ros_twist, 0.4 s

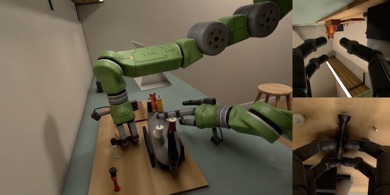R 677 -225 12, -7 0 -100, -1 -100 0, 9, tips 18 -13 130, 18 11 130, -18 7 130, -18 -5 131. L 492 -209 79, 35 -91 -22, 94 34 8, 21, tips 18 4 145, 18 -33 147, -18 -33 146, -18 107 125. Base. Camera 733 260 359, -24 -89 -38, -94 31 -12

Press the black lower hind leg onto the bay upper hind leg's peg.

right_twist: {linear: {x: 0.003, y: 0.000, z: 0.043}, angular: {x: 0.00, y: 0.00, z: 0.00}}
right_gripper: {position: 0.000}
right_thumb: {thumb_x: 0.000, thumb_y: 0.016, thumb_z: -0.014}
right_index: {index_x: 0.000, index_y: -0.028, index_z: -0.019}
right_middle: {middle_x: 0.000, middle_y: -0.026, middle_z: -0.021}
right_ring: {ring_x: 0.000, ring_y: 0.029, ring_z: -0.021}
left_twist: {linear: {x: 0.000, y: 0.000, z: 0.000}, angular: {x: 0.00, y: 0.00, z: 0.00}}
left_gripper: {position: 0.022}
left_thumb: {thumb_x: 0.000, thumb_y: 0.000, thumb_z: 0.000}
left_index: {index_x: 0.000, index_y: 0.000, index_z: 0.000}
left_middle: {middle_x: 0.000, middle_y: 0.000, middle_z: 0.000}
left_ring: {ring_x: 0.000, ring_y: 0.003, ring_z: -0.001}
cmd_vel: {linear: {x: 0.000, y: 0.000}, angular: {z: 0.000}}
